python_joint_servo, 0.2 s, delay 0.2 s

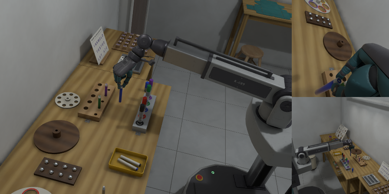R joints 16 95 163 30 -73 -56, 747 -99 195, 1 0 -100, 81 59 1, 0, tips 15 39 121, 16 62 122, 7 32 71, -8 29 64, -17 31 57. Torso joints 614. Camera 711 992 1021, -6 -78 -62, -99 -3 13
arm.servo_j([0.281, 1.666, 0.163, 0.526, -1.272, -0.970])
arm.gripper.move(0.000)
arm.move_thumb(0.015, 0.039, 0.121)
arm.move_index(0.016, 0.062, 0.122)
arm.move_middle(0.007, 0.032, 0.071)
arm.move_ring(-0.008, 0.029, 0.064)
arm.move_little(-0.017, 0.031, 0.057)
torso.move(0.614)

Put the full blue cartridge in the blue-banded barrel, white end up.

arm.servo_j([0.374, 1.729, 0.092, 0.546, -1.380, -1.017])
arm.move_thumb(0.016, 0.049, 0.117)
arm.move_index(0.018, 0.051, 0.119)
arm.move_middle(0.007, 0.032, 0.070)
arm.move_ring(-0.008, 0.029, 0.063)
arm.move_little(-0.016, 0.030, 0.058)
